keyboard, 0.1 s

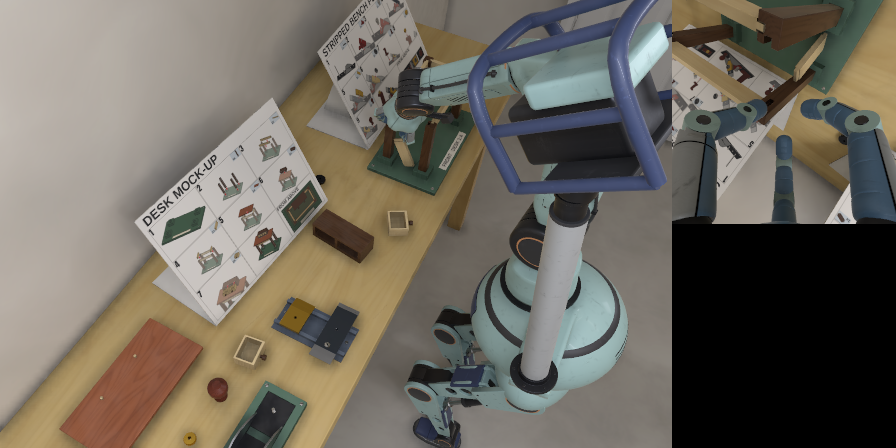R 153 972 1012, -2 83 55, -66 41 -63, 38, tips 0 -27 147, 23 13 146, -24 14 146. Base. Camera 1167, 0 80 59, 100 -1 0

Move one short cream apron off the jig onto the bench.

> d7 r1 w7 i1 q2 l3
